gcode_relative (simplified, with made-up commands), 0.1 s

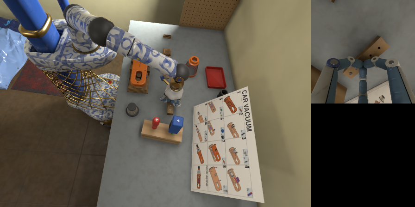R 563 -309 813, 1 0 -100, 98 22 1, 4, tips 0 -10 132, 8 5 132, -9 5 132. Base. Camera 433 -708 1582, 6 44 -90, 100 4 8

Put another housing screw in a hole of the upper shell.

G91 G1 X0.0 Y0.0 Z5.2 A0.0 B0.0 C0.0 S0.0
M100 (thumb) 0.0 1.1 -0.8
M100 (index) -1.0 -1.0 -1.0
M100 (middle) 1.0 -1.0 -1.0
